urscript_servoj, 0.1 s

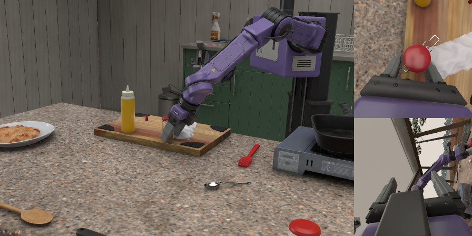R joints 19 34 131 119 31 -17 -74, 460 38 278, 45 77 46, 23 40 -89, 94. L joints 110 32 13 60 23 -48 109, 658 362 52, 33 -38 -87, -75 -66 0, 60. Torso joints 706. Camera 991 1612 470, -26 -93 -27, -96 27 2
servoj([0.3327, 0.5904, 2.2942, 2.0807, 0.5494, -0.2967, -1.2968]) # right
rq_move(0) # right
servoj([1.9165, 0.5498, 0.2238, 1.0517, 0.3942, -0.8308, 1.9016]) # left
rq_move(92) # left
set_torso([0.706])

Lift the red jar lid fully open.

servoj([0.3327, 0.5900, 2.2953, 2.0820, 0.5495, -0.2948, -1.2976]) # right
servoj([1.8949, 0.6347, 0.3698, 1.0651, 0.1599, -0.8098, 2.0056]) # left
rq_move(103) # left
